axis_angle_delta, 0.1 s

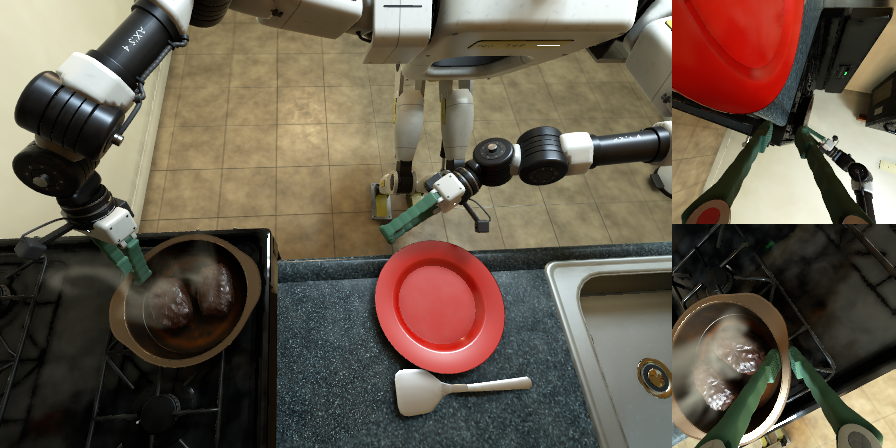R 609 -810 57, 40 0 -92, -41 -90 -18, 12. L 551 -309 60, 44 -83 -34, 16 -30 94, 36. Camera 780 -463 673, -38 6 -92, 6 100 4

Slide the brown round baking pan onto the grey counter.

right position: -0.5 3.6 0.0; rotation: -0.10 0.57 0.81 0.6; gripper: 0.1
left position: 0.0 0.0 0.0; rotation: 0.28 0.04 0.96 0.1
